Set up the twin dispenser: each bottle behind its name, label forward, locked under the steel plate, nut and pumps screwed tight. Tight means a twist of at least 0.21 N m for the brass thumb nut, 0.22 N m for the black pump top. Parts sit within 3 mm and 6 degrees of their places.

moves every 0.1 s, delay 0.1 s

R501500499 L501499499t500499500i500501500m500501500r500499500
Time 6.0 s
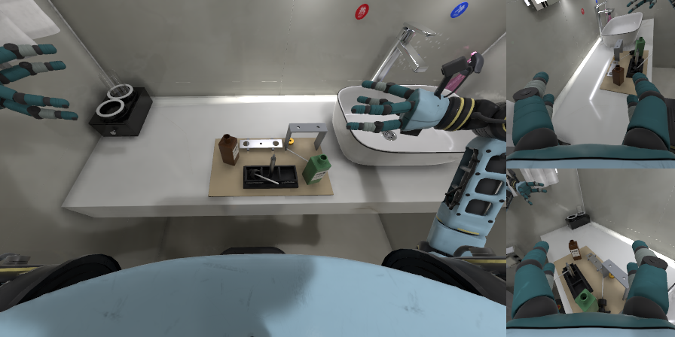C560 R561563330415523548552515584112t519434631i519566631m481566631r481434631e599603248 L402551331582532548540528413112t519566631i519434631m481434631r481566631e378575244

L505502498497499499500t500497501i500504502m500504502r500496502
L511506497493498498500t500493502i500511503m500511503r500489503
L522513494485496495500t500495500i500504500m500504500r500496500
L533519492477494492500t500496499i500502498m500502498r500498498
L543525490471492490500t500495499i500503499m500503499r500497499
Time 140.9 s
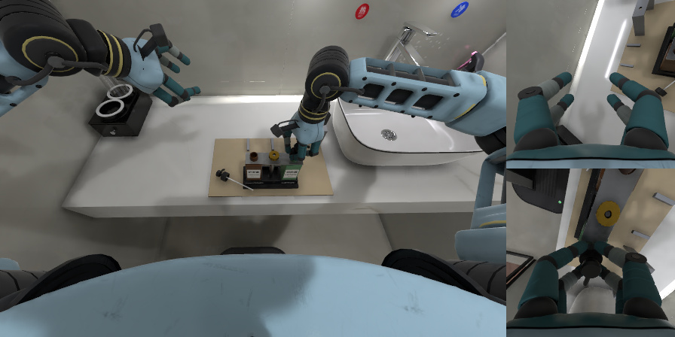C560 R531597321500600499465501594008t519489630i519513630m481511630r481490630e601543292 L460558346544564563532554422051t519534631i519466631m481466631r481534631e378546267

R500506499
hold
hold
hold
R500499499500524500500
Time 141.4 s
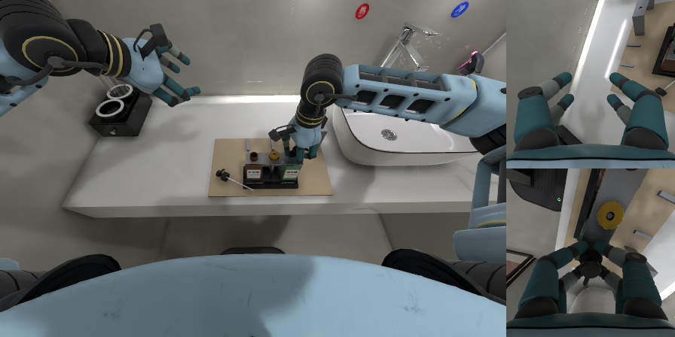C560 R530599321501600500465500594008t519489630i519513630m481511630r481490630e601544293 L460558346544564563532554422051t519534631i519466631m481466631r481534631e378546267

R500498499500548500500
R500498499500565500500
R500498499501568500500e500497500
R501498499501569500500i501484492m501489495r501515493
R501498499501570500500
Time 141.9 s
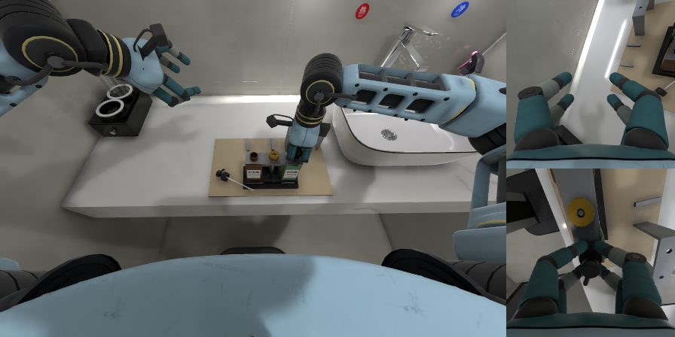C560 R530600321501600499549500587008t519488630i519512630m481511630r481490630e601544293 L460558346544564563532554422051t519534631i519466631m481466631r481534631e378546267

R501498499501570500500
R501498499501570500500i501485493m501489495r501515493e499496500
R501498499501570500500
R501498499501570500500
R501498499501570499500
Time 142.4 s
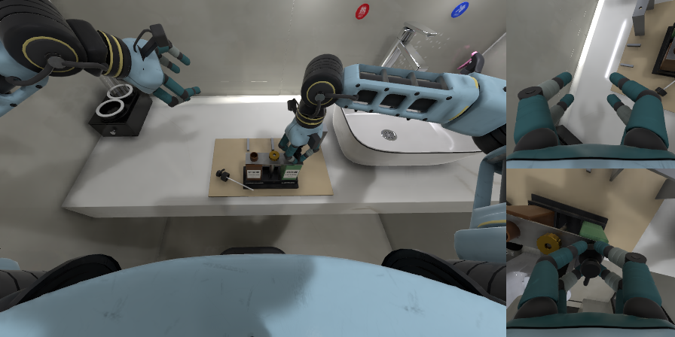C560 R530600321500600499600500509008t519488630i519512630m481511630r481490630e601543292 L460558346544564563532554422051t519534631i519466631m481466631r481534631e378546267

R501498499501570499500
R501499499501570499500e498495501
R501498499501570500500
R501498499501569500500
R501498499501569500500i501485493m501489496r501515494
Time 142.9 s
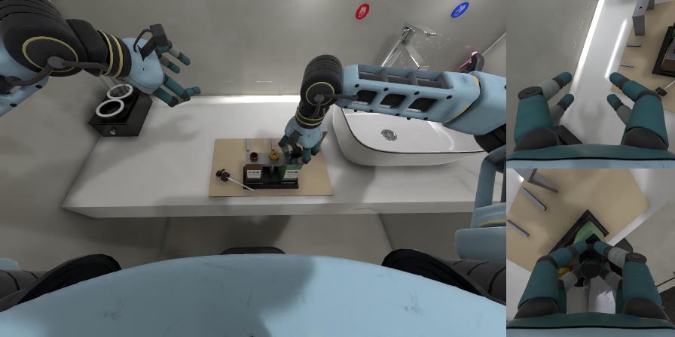C560 R530600321501600500555499417008t519488630i519512630m481511630r481490630e601542292 L460558346544564563532554422051t519534631i519466631m481466631r481534631e378546266

R501498499501570499500
R501498499501570499500e498496501
R501499499501570499500i501485493m501489495r501515493
R501499499500570499500i501484493m501489495r501515493
R501498498500570500500
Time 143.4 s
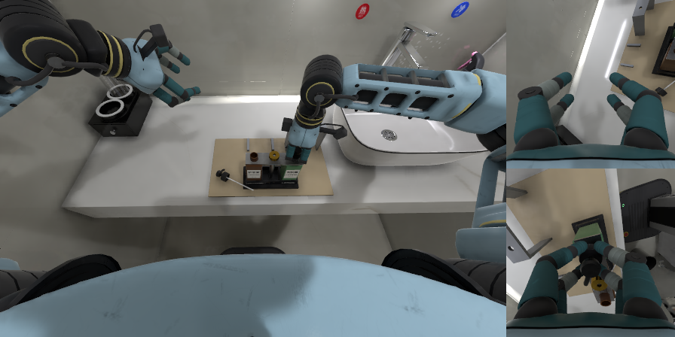C560 R530600321501600500444501417008t519488630i519512630m481511630r481490631e601541292 L460558346544564563532554422051t519534631i519466631m481466631r481534631e378546266

R501498498500570500500e499495500
R501499498501569500500i501484492m501489495r501515493
R501499498501566499500i501484492m501489495r501515493
R501498498500546500500i501484492m501489495r501515493
Ri501484492m501489495r501515493
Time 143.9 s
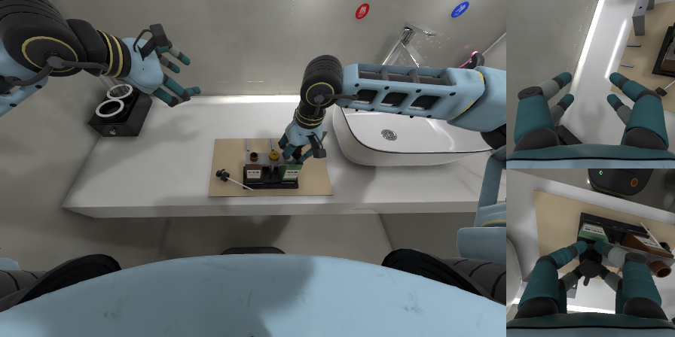C560 R530600321501600500400501495008t519488630i519512630m481511630r481490631e601540292 L460558345544564563532554422051t519534631i519466631m481466631r481534631e378546266

Ri501484493m501489495r501515493
R500498498500501500500i501484492m501489495r501515493
Ri501484492m501489495r501515493
Ri501484492m501489495r501515493
Rt499506498i501488495m501492497r501511495
Rt500502499i500496498m500497499r500504498
Rt500499500i500501500m500501500r500499500
Rt500497500i500503500m500503500r500497500
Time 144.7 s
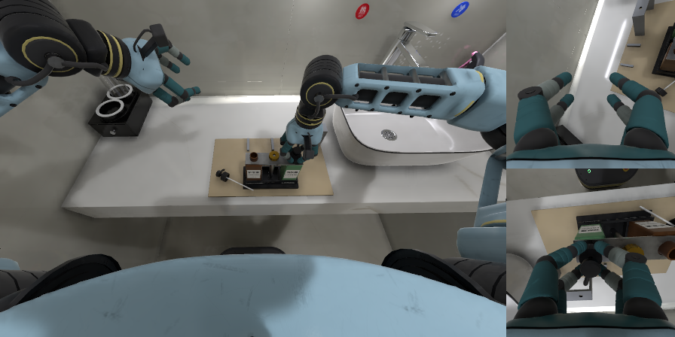C560 R530600321501600500400501507011t519487630i519514631m481512630r481489631e601540292 L460558345544564563532554422051t519534631i519466631m481466631r481534631e378546266

Rt500495500i500505500m500505500r500496500
Rt499484500i500515500m500517500r500482500
Rt499483500i500515500m500519500r500480499
Rt499491500i500510500m500512500r500486499
R501500500t500499501i500503500m500504500r500496500
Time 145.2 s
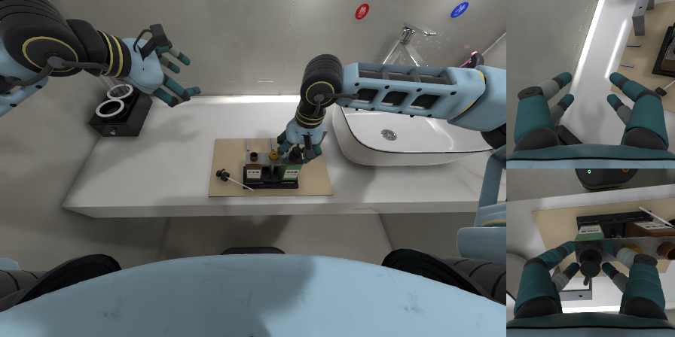C560 R530600321501600500400501507043t518470630i519528631m481529631r481470631e601540293 L460558346544564563532554422051t519534631i519466631m481466631r481534631e378546267

Rm500499500r500501500
R501498499
R500487499
R500476499
R500471499
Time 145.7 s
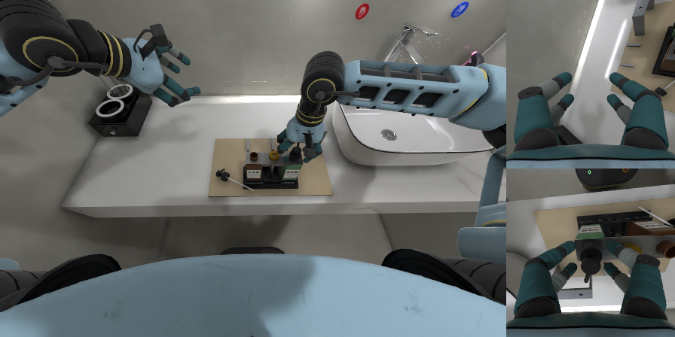C560 R530596321501600500400501507041t519472631i519529631m481529631r481471631e601538292 L460558346544564563532554422051t519534631i519466631m481466631r481534631e378546267

R500474499500497500500
R500484499499477500500
R500492499499455500500
R501498499499439500500
R501499499500434500500e499502501
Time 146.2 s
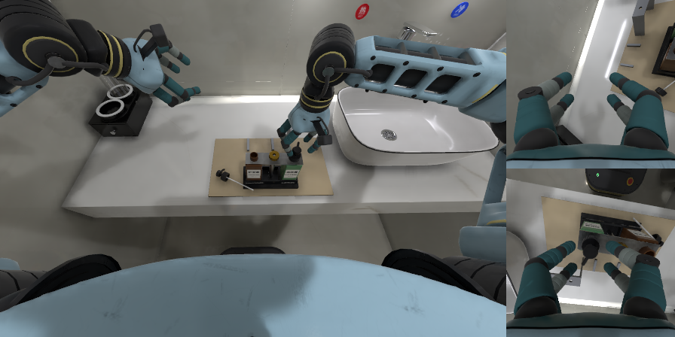C560 R530589321501600499407501464041t519472631i519529631m481528631r481471631e601537292 L460558346544564563532554422051t519534631i519466631m481466631r481534631e378546267

R501500499500433500500
R500500499500432500500
R500500499499432500500
R500499499499432500500
R500499498500433500500
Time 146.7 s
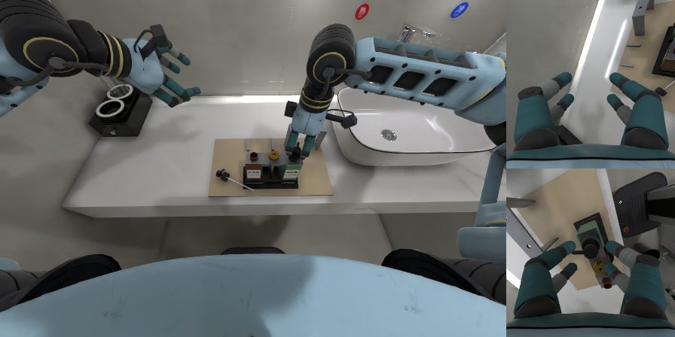C560 R530589321501600499484499401041t519472631i519529631m481528631r481471631e600539292 L460558346544564563532554422051t519534631i519466631m481466631r481534631e378546267

R500499498500433500500e501503500
R500500498500432500500
R500500499500432500500
R500500499499432500500
R501499499499433500500e501502500
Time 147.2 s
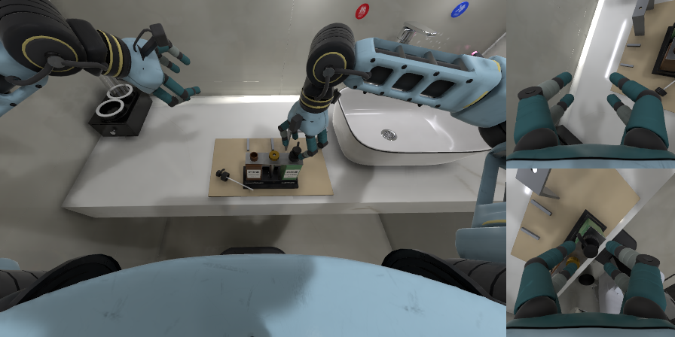C560 R530589321501600500577499436041t519472631i519529631m481528631r481471631e600541293 L460558346544564563532554422051t519534631i519466631m481466631r481534631e378546267

R501499499499433500500
R501499499500433501500
R500500499500432501500
R500500499500432500500
R500499499499432500500e499501501
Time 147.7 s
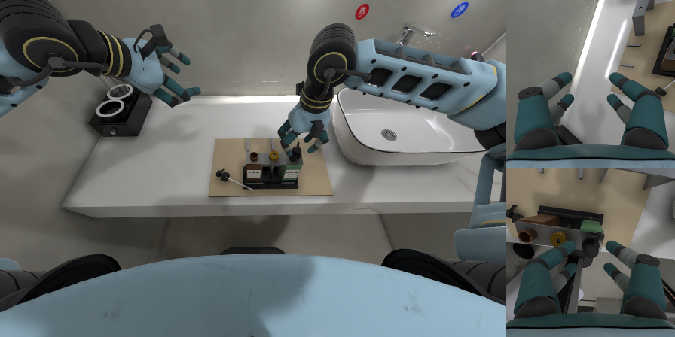C560 R530589321501600500594499534041t519472631i519529631m481528631r481471631e601542293 L460558346544564563532554422051t519534631i519466631m481466631r481534631e378546267

R500499499499433500500
R501499499499433500500
R501500498499432500500
R501500499499432500500
R500499499499432500500
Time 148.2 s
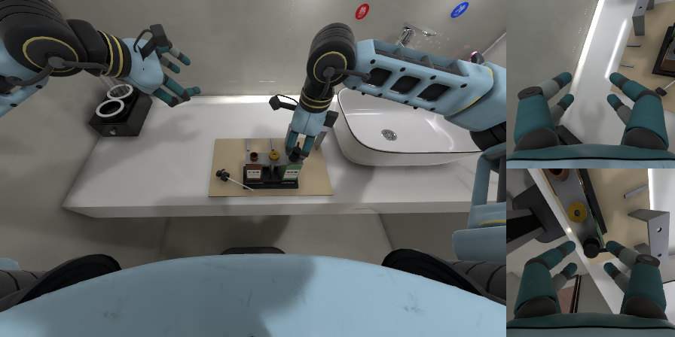C560 R530589321501600500518500598041t519472631i519529631m481528631r481471631e600544293 L460558346544564563532554422051t519534631i519466631m481466631r481534631e378546267

R500499499499433501500e498500501
R500500499499433501500
R500500499500433500500
R500500499500436500500
R500501499500455500500
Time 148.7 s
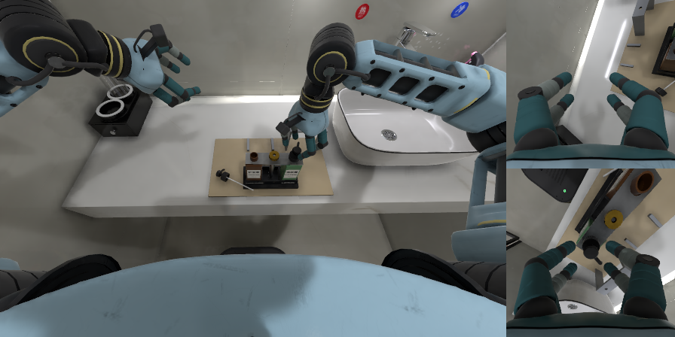C560 R530589321501600500425501566041t519472631i519529631m481528631r481471631e600544293 L460558346544564563532554422051t519534631i519466631m481466631r481534631e378546267

R501504499500477501500
R501514499
R501523499t500505500i500495500m500496500r500504500
R500525499
R500520499t500506500i500495500m500496500r500504500
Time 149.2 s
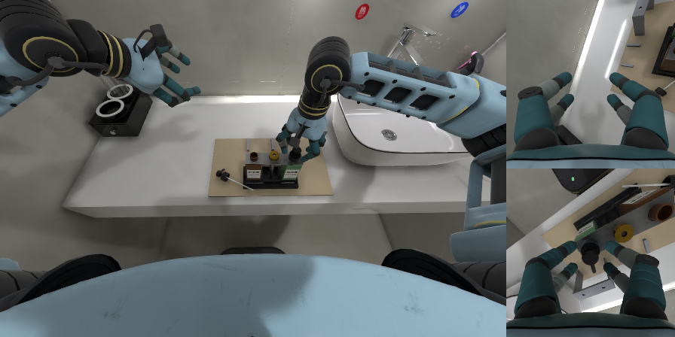C560 R530597321500600500413500550033t519476631i519525631m481525631r481474631e601548293 L460558346544564563532554422051t519534631i519466631m481466631r481534631e378546267

R500513499i500496500m500496500r500504500
R501507498t500506500i500495500m500496500r500504500
Rt500506500i500495500m500496500r500504500
R500501499t500506499i500495500m500496500r500504500
Rt500506499i500495500m500496500r500504500
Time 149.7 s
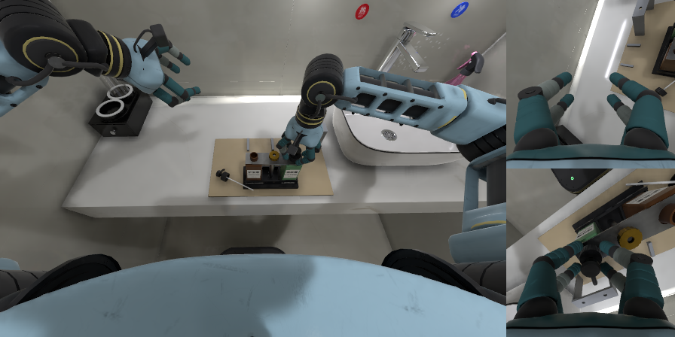C560 R530599321500600500413500550019t519484631i519519631m481520631r481479631e601549293 L460558346544564563532554422051t519534631i519466631m481466631r481534631e378546267

Rt500505500i500496500m500496500r500504500
Rt500504500i500495500m500496500r500504500
Rt500499500i500495500m500496500r500504500
Rm500499500r500504500
R501499499500504500500i500495500m500501500r500499500
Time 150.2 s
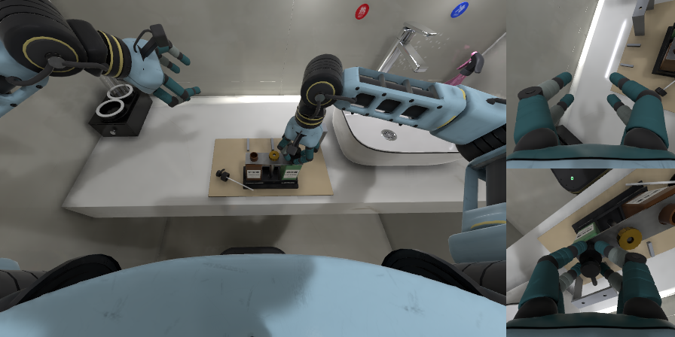C560 R530599321500600500413500550010t519486631i519512631m481517631r481483631e601549293 L460558346544564563532554422051t519534631i519466631m481466631r481534631e378546267

R501500499500523500500i500499500m500499500r500501500
R501501499500545500500t500505499i500494498m500493498r500507498
R500501499500561500500t500508497i500489494m500487495r500513495e501498500
R500500499500567500500t500510496i500486493m500483493r500516493
R501500499500568500500
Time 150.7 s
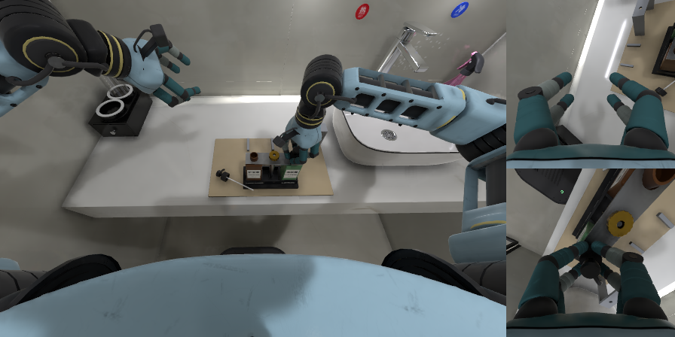C560 R530600321500600499461501592000t519491629i519508629m481515630r481485630e601549293 L460558346544564563532554422051t519534631i519466631m481466631r481534631e378546267

R501499498501568500500m500485494
R501499498501568500500
R501499498501567500500
R501499498500567501500e500497500
R501499498500568501500
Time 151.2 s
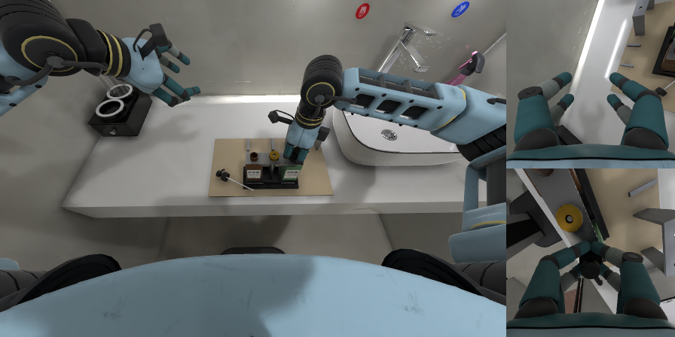C560 R530600321500600500559500581000t519492629i519507629m481515630r481486630e601549292 L460558345544564563532554422051t519534631i519466631m481466631r481534631e378546266

R500499497500568500500
R500499497500568500500
R500499498501568500500
R500499498501568500500
R499499498500568500500
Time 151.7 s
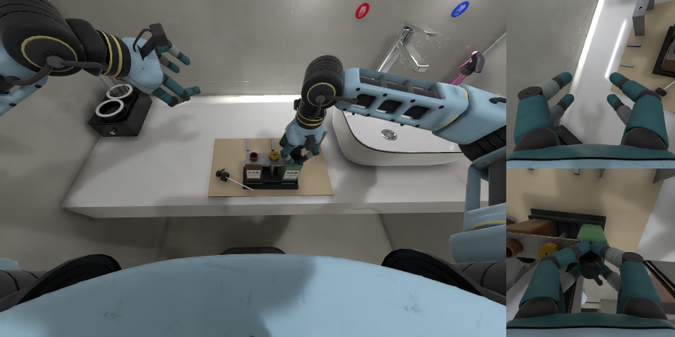C560 R530600321500600500599500489000t519493629i519507629m481515630r481486630e601549292 L460558346544564563532554422051t519534631i519466631m481466631r481534631e378546266

R499499498500567500500
R499499499500567500500e499499501
R499499499500568500500
R499499499500568500500
R499499498500568500500
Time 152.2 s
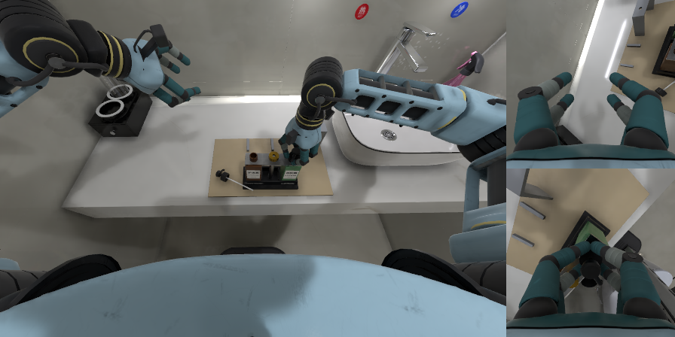C560 R530601321500600500541500409000t519493629i519507629m481515630r481486630e601550292 L460558346544564563532554422051t519534631i519466631m481466631r481534631e378546267

R498499499500568500500e498497502
R498499499500568500500
R498499499500568500500
R499499500500567500500
R499499500500567500500
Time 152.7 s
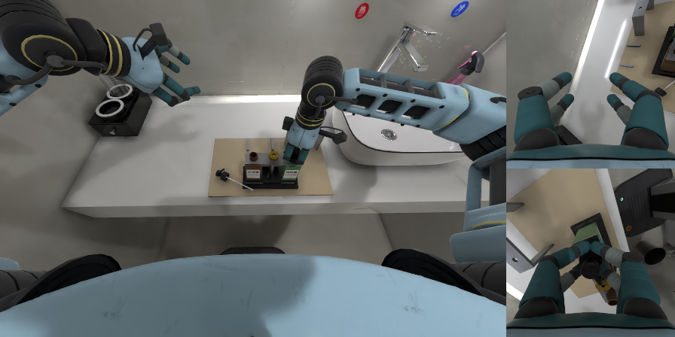C560 R530600321500600500442500419000t519493629i519507629m481514630r481486630e601549293 L460558346544564563532554422051t519534631i519466631m481466631r481534631e378546267

R499499500500568500500
R499499500500568500500
R499499500500564500500
R500499500500545500500
R500499500
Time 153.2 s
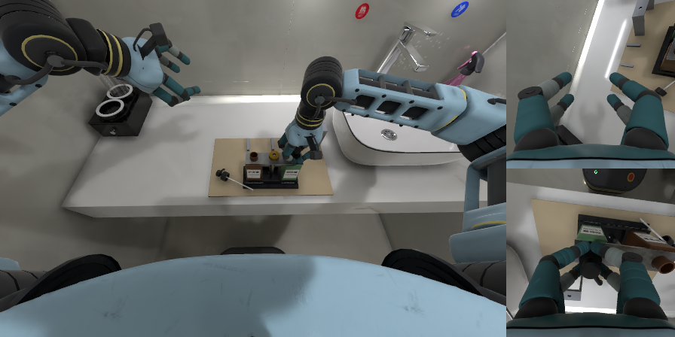C560 R530600321500600500400500501000t519493629i519507629m481514630r481486630e601549293 L460558346544564563532554422051t519534631i519466631m481466631r481534631e378546267

hold
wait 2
Rt499502499i500492496m500488495r500512495
Rt499493501i500504500m500498499r500502499
Rt499483503i500517502m500510501r500490501
Rt500481502i500521502m500514501r500487501
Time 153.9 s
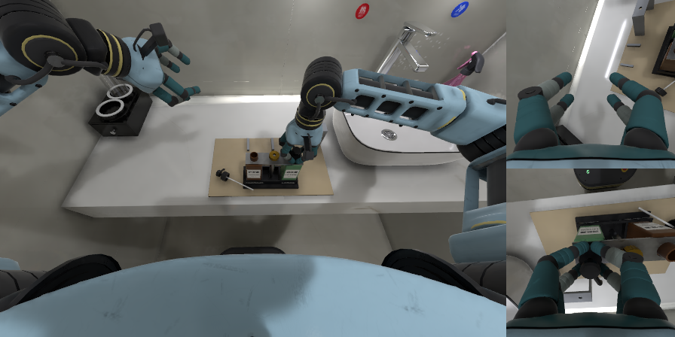C560 R530600321500600500400500507011t519485630i519512630m481516630r481483630e601549293 L460558346544564563532554422051t519534631i519466631m481466631r481534631e378546267

Rt500485501i500520501m500514501r500486501
R500499499500500500500t500493500i500510500m500508500r500492500
Rt500498500i500503500m500503500r500497500
hold
R501492499
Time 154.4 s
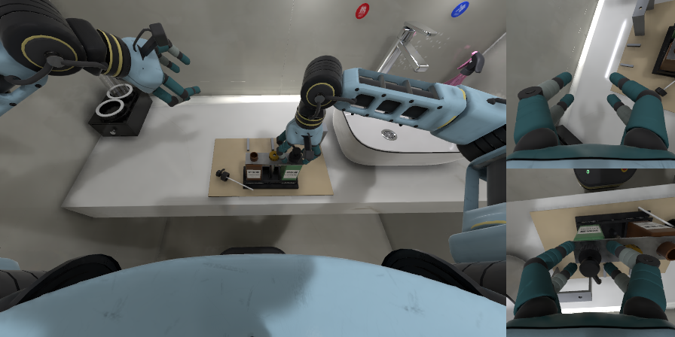C560 R530600321500600500400500507042t519471631i519529631m481529631r481471631e601549293 L460558346544564563532554422051t519534631i519466631m481466631r481534631e378546267

R501479499e499488500
R500471499500488500500
R500472499500467500500
R500481499500447500500
R500490500500437500500
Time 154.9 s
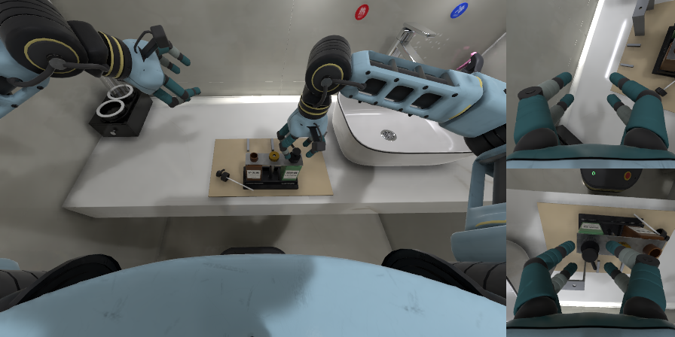C560 R530591321500600500406500465042t519471631i519529631m481529631r481471631e601545293 L460559346544564563532554422051t519534631i519466631m481466631r481534631e378546267

R500496499500435499500
R500499499500435499500
R500499499500435500500
R501500499500435500500
R501500499500434500500
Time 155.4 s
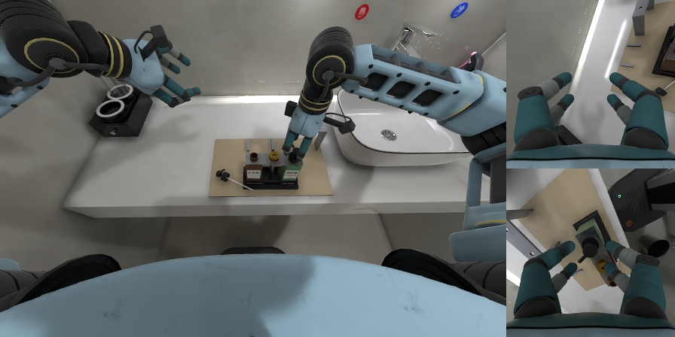C560 R530590321500600500469500405042t519471631i519529631m481529631r481471631e600547293 L460559346544564563532554422051t519534631i519466631m481466631r481534631e378546267

R501500498500434500500
R500499498500434500500e500500500
R500499499500435500500
R500499499500435500500
R501500499500435500500
